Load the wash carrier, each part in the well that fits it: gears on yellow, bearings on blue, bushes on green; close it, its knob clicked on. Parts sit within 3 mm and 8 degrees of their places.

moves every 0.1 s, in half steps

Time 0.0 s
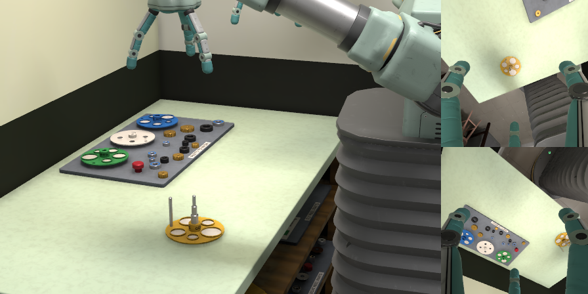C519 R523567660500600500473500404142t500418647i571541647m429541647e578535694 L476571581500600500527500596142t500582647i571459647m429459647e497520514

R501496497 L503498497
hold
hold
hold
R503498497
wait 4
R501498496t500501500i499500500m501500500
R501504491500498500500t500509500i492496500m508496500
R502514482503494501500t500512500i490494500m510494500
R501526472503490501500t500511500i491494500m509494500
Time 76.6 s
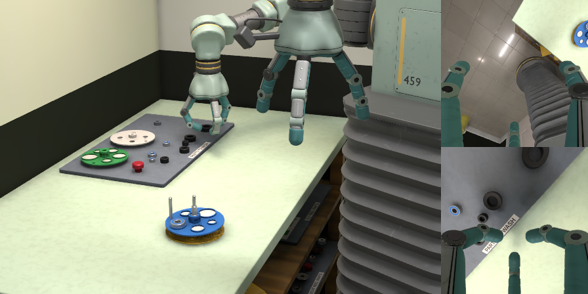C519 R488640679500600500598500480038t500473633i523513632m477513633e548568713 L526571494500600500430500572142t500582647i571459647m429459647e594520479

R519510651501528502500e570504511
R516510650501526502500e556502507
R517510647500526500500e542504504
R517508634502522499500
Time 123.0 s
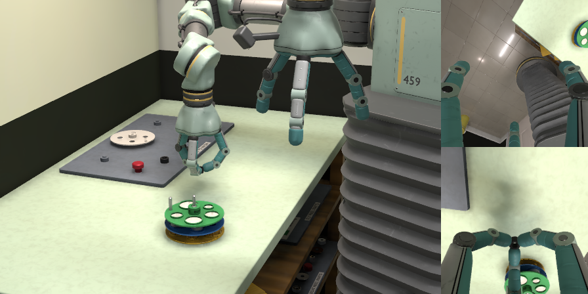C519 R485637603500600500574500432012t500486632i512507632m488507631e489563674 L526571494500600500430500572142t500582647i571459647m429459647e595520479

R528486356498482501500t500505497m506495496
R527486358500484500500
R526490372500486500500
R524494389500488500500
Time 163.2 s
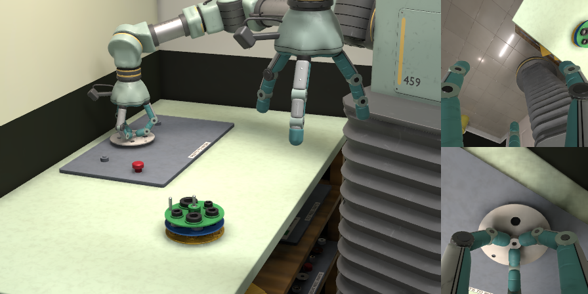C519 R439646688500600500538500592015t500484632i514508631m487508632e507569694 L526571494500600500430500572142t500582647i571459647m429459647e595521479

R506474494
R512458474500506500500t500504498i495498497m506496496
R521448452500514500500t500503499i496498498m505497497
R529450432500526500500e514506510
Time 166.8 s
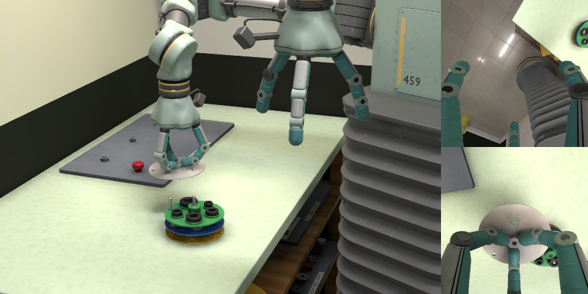C519 R473629592500600500550500414016t500484632i514507632m486507632e482554660 L526571494500600500430500572142t500582647i571459647m429459647e595520479

R533488420497554499500e474488416
R534488417499552498500
R535488415500552500500
R535490415500552500500
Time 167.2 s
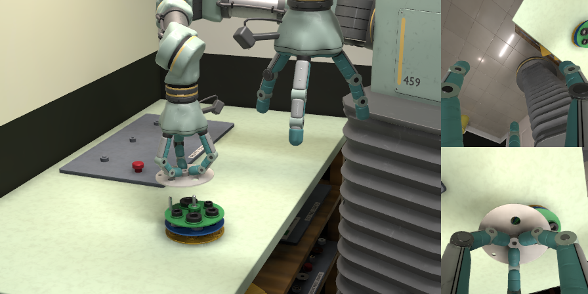C519 R478627577500600500520500402016t500484632i514507632m486507632e478553648 L526571494500600500430500572142t500582647i571459647m429459647e595520479

R535496419500548500500
R530504436498536501500
R522512456
R513510476
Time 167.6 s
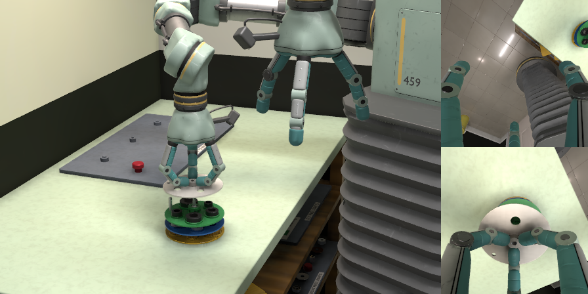C519 R482628567500600500502500400016t500484632i514507632m486507632e475553636 L526571493500600500430500572142t500582647i571459647m429459647e595520479

hold
hold
R504498499500500500500
hold
hold
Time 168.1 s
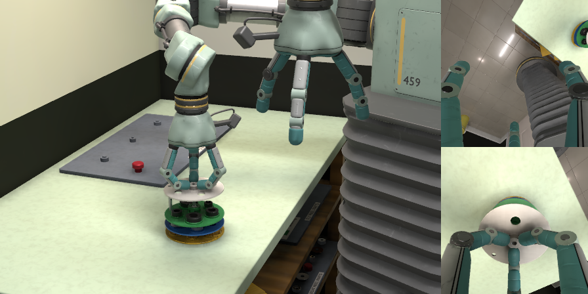C519 R483629566500600500501500400016t500484632i514507632m486507632e475554635 L526571494500600500430500572142t500582647i571459647m429459647e595520479

R504502499501500504500
R504508499502500506500
R504514499503500508500
R504518499
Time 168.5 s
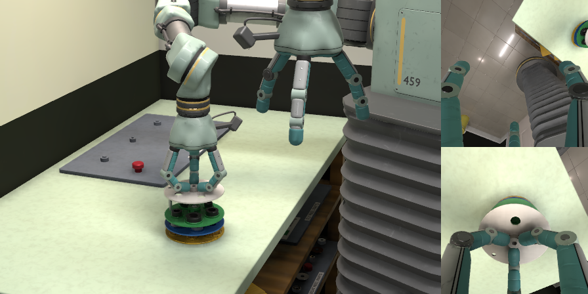C519 R483630566498600501501501400016t500484632i514507632m486507632e475554634 L526571494500600500430500572142t500582647i571459647m429459647e595520479

R502520499
R503522501
R503522501
R503522501t500502499m502498498
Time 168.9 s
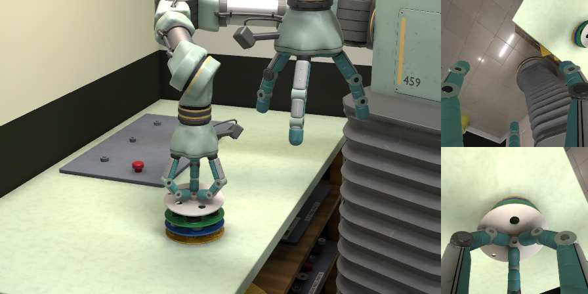C519 R483634566497600501501501400015t500484632i514507632m487507632e475556633 L526571494500600500430500572142t500582647i571459647m429459647e595520479

R502516499t500501500i499500500m501500500
R502510499t500499500i501501500m499501500
R504504499t500497500i502501500m498502500
R504498501t500496500i504502500m496502500
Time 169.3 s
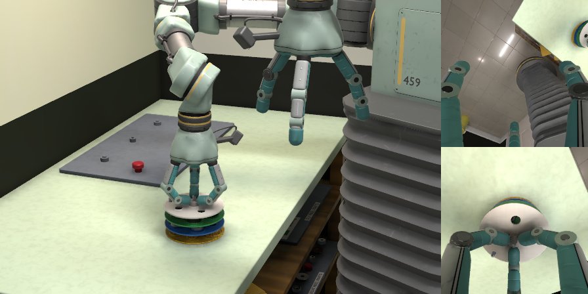C519 R483637566497600501501501400017t500483632i514508632m486507632e475558632 L526571494500600500430500572142t500582647i571459647m429459647e595520479

R503486501m496503500
R498472507499500498500i502502500
R488458530499500496500t500499500
R472454559498500494500t500496501i503503501m497502501
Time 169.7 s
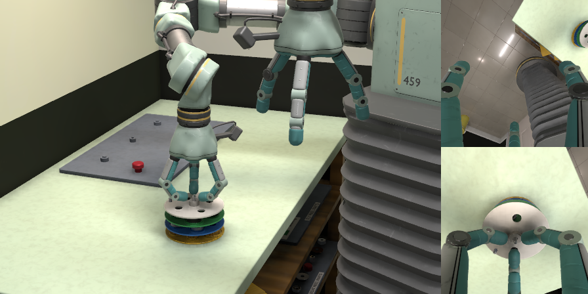C519 R482634567497600501501501400024t500480632i517510632m482510632e475556634 L526571494500600500430500572142t500582647i571459647m429459647e595520479

R457466592498496494500m497502501e518484596
R444484616499492496500
R439502631499488498500t500499500
R435514637502486499500i501500500
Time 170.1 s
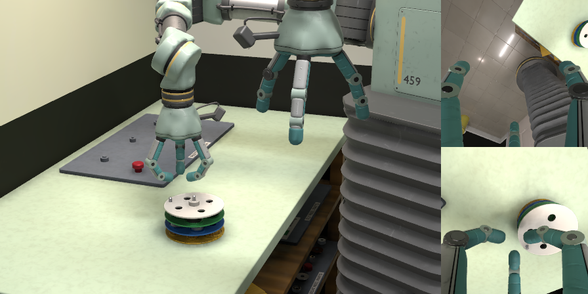C519 R474630583500600500504500400031t500476633i520512633m480511633e479555652 L526571494500600500430500572142t500582647i571459647m429459647e594520479

R435518637502486499500
R435520637502486499500
R435520638500484500500
R433520639501484502500
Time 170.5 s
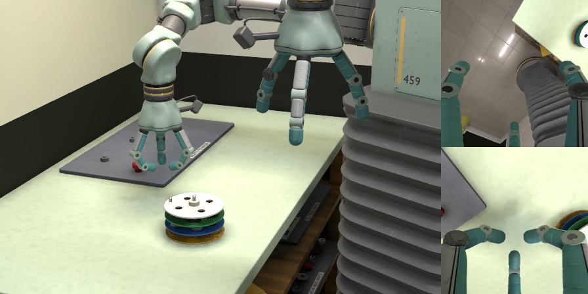C519 R465633602501600500511500401031t500476633i521512633m480511633e487559669 L526571494500600500430500572142t500582647i571459647m429459647e595520479

R433522639501484502500
R435520637501486502500
R439518626501486502500
R449516610501488502500
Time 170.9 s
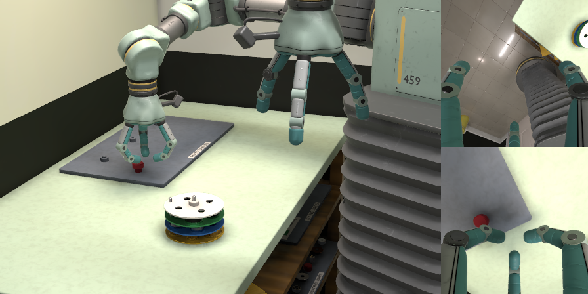C519 R454637626500600499520499402031t500476633i521512633m480511633e495562681 L526571494500600500430500572142t500582647i571459647m429459647e595520479

R462510584
R474506558
R486502533502498499500
hold
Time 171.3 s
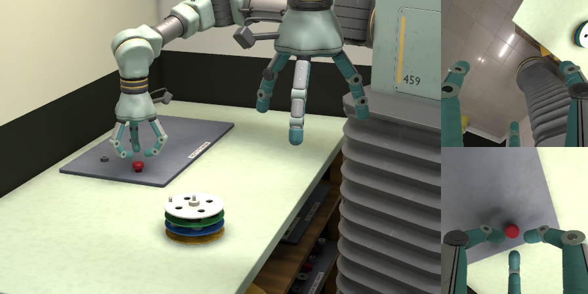C519 R448639637500600500523500403031t500476633i521512633m480511633e498563685 L526571494500600500430500572142t500582647i571459647m429459647e595520478

hold
hold
hold
R503502501
R504510501
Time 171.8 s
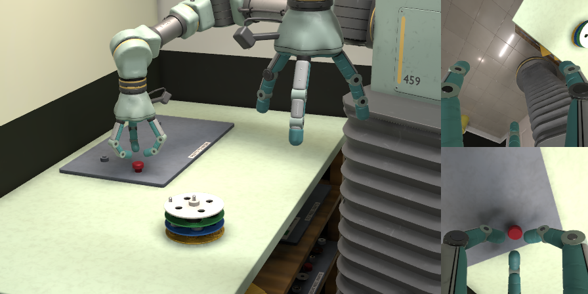C519 R448640638500600500524500403031t500476633i521512633m480511633e498563685 L526571494500600500430500572142t500582647i571459647m429459647e595520478

R504518501
R504522501
R504522501
R504518501t500505500i496498500m504498500
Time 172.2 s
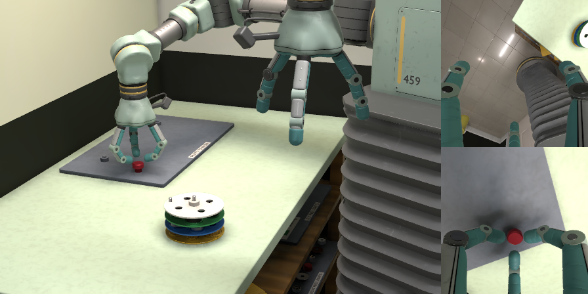C519 R448643638500600500524500403031t500476633i521512633m480511633e497563684 L526571494500600500430500572142t500582647i571459647m429459647e595520479

R504512501i495497500m505498500
R504506499t500505500m505498500
Rt500504500i495497500m505497500
Rt500503500i496498500m504497500
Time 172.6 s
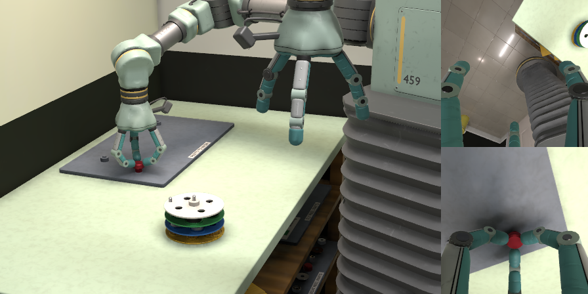C519 R448645638500600500524500403021t500482633i516509633m484509633e497564684 L526571494500600500430500572142t500582647i571459647m429459647e595520479

Rt500499499i499500499m501499499
Rt500505495i491495493m509495493
R503488497t500511492i484491487m516491487
R509476488t500512492i483491487m517491487
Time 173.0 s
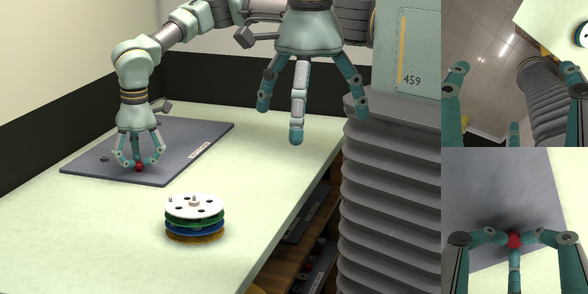C519 R448645638501600500524500403020t500481632i516508633m485509633e497563684 L526571494500600500430500572142t500582647i571459647m429459647e595520479

R522464460t500513492i482490486m518490486
R539460431
R553458400t500513491
R563458381
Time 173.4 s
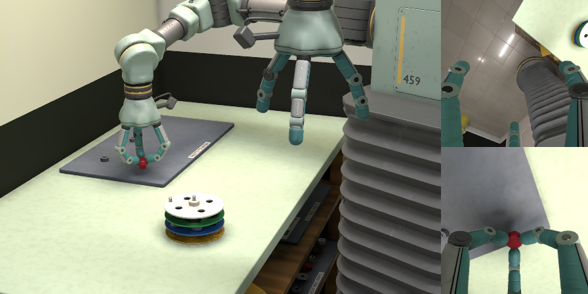C519 R452640629500600500524500403020t500481633i516508633m485509633e495563682 L526571494500600500430500572142t500582647i571459647m429459647e595520479

R568460371500498500500e454476438 Le495502504
R571462368t500514491e449472425
R570460366i481490485m518490485e447468413
R571460368e447466402
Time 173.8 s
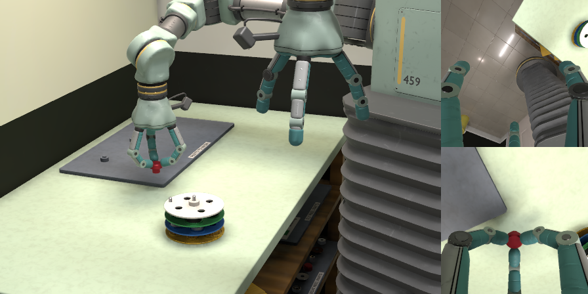C519 R462634608500600500524500403020t500481633i516508633m485509633e488559672 L526571494500600500430500572142t500582647i571459647m429459647e595520479

R571462368
R571462368
R572462365
R571464368
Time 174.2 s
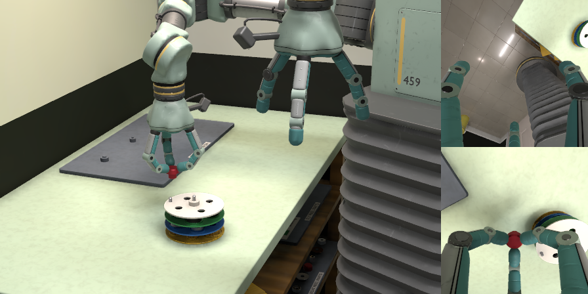C519 R472629587500600501524501403020t500481633i516509633m485509633e480554655 L526571494500600500430500572142t500582647i571459647m429459647e595520479

R566468378
R557476394e479482389
R544490422e486490416
R530502449498500501500
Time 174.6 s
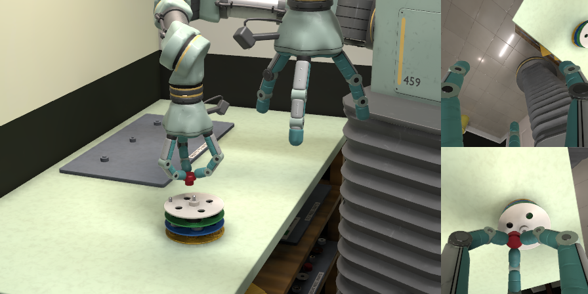C519 R481625570500600501525501403020t500481633i516509633m485509633e476551638 L526571493500600500430500572142t500582647i571459647m429459647e595520479

R518506474
R509504488
hold
hold
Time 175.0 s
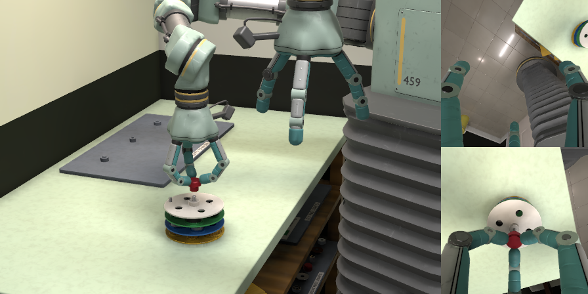C519 R483626566500600500524500403020t500481633i516509633m485509633e475551635 L526571494500600500430500572142t500582647i571459647m429459647e595520479

hold
R502502499
R501508497
R499512498
R500512500
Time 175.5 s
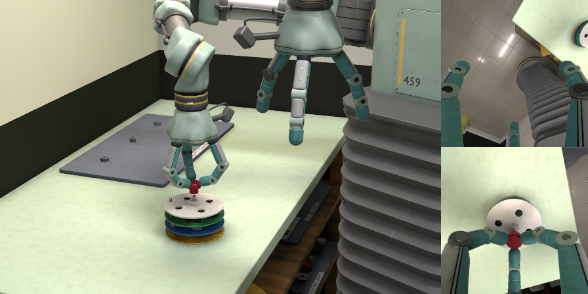C519 R483628566500600500525500403020t500481633i516509633m485509633e475552634 L526571494500600500430500572142t500582647i571459647m429459647e595520479

R502512499
R503512501
R504514501
R502518499
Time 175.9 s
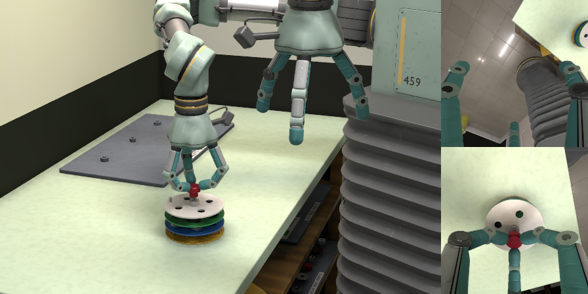C519 R483629566500600500524500403020t500481633i516509633m485509633e475553634 L526571494500600500430500572142t500582647i571459647m429459647e595520479

R502522499
R501520497
R502518499
R502522499
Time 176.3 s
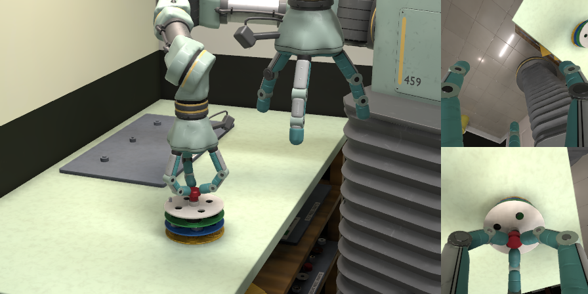C519 R483631566500600500524500403021t500481632i516508632m485509632e475554634 L526571494500600500430500572142t500582647i571459647m429459647e594520479

Rt500515490i479489483m520489483
Rt500516490i478488482m521488482
Rt500518489i477488481m523487481
Ri476488481
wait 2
R501524502
R500526500
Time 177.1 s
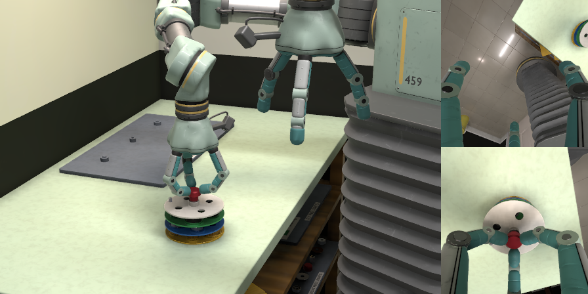C519 R483631566500600500524500403021t500481631i516508632m484508632e475555633 L526571494500600500430500572142t500582647i571459647m429459647e594520479

R500528500
hold
R500528500
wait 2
R500514500
